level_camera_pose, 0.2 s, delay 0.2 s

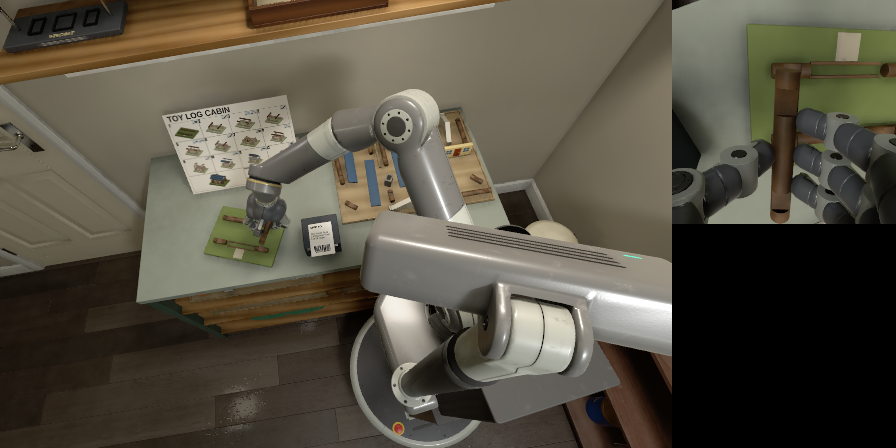R -291 1014 519, -22 97 6, -94 -22 25, 14, tips 0 -19 175, 30 17 178, 0 17 178, -30 17 178. Base. Camera 1137, -7 89 45, 100 7 0
R427753380478597506406478525014t500500500i500500500m500500500r500500500 B500500500

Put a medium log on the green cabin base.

R421764377477597506405476522000t500507498i500496498m500496498r500496498
